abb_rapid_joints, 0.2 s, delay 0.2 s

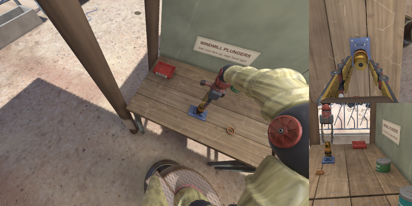R joints -33 11 24 94 0 50 100, 497 304 1037, -1 0 -100, -92 -39 1, 43. Torso joints 243. Base. Camera 18 245 1715, 30 36 -88, 76 -65 0
MoveAbsJ [-32.9,11.4,24.3,94.1,0.5,50.1,99.5], vmax, fine, tool0;
g_MoveTo 43.3;
Set_torso [243.1];
Set_base [0.0,0.0,0.0];

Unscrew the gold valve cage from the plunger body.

MoveAbsJ [-33.1,11.5,24.3,93.9,0.1,50.5,131.9], vmax, fine, tool0;
g_MoveTo 3.4;
